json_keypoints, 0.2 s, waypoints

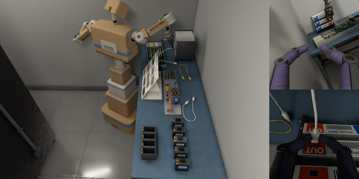R 370 -450 141, 17 -34 -93, 87 49 -1, 9, tips 0 -11 146, 0 15 146. L 264 265 246, 39 -92 -7, -87 -35 -34, 24, tips 0 21 146, 0 -20 146. Base. Camera -1288 -1148 1248, 58 43 -69, 56 -83 -6
{"right": {"points": [349.4, -410.0, 252.5, 357.2, -457.6, 141.6, 382.9, -443.3, 141.2], "thumb": [0.0, -11.0, 145.6], "index": [0.0, 15.0, 146.1]}, "left": {"points": [216.9, 374.8, 254.5, 244.3, 256.9, 238.4, 283.2, 272.3, 253.6], "thumb": [0.0, 20.8, 145.5], "index": [0.0, -20.3, 146.4]}, "base": [0.0, 0.0, 0.000]}

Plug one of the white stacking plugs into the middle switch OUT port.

{"right": {"points": [350.4, -411.9, 253.5, 362.2, -457.0, 142.4, 379.7, -447.3, 142.2], "thumb": [0.0, 12.6, 132.9], "index": [0.0, -18.9, 127.3]}, "left": {"points": [216.4, 375.6, 254.3, 243.7, 257.7, 238.2, 282.9, 273.2, 253.6], "thumb": [0.0, 20.9, 145.3], "index": [0.0, -20.6, 146.2]}, "base": [0.0, 0.1, 0.000]}
